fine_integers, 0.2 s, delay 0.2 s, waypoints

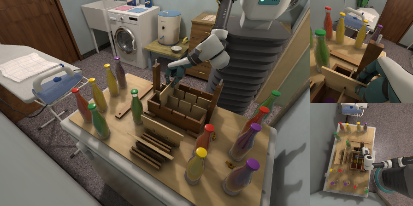R 492 -373 1001, 31 -15 -94, -29 -95 5, 0, tips 15 39 123, 24 53 125, 5 53 124, -10 43 56, -22 42 51. Base. Camera 1038 -277 1425, -68 -22 -70, -28 96 -3
49231,-37291,100148,29657,-4339,5064,0,1519,3942,12315,2379,5260,12500,537,5274,12433,-979,4277,5557,-2181,4209,5089,0,0,0

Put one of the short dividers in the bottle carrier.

49039,-37348,98548,29655,-4343,5082,0,2135,7654,10116,1779,2961,11201,416,3484,11266,-995,4259,5572,-2076,4039,5221,13,12,-3
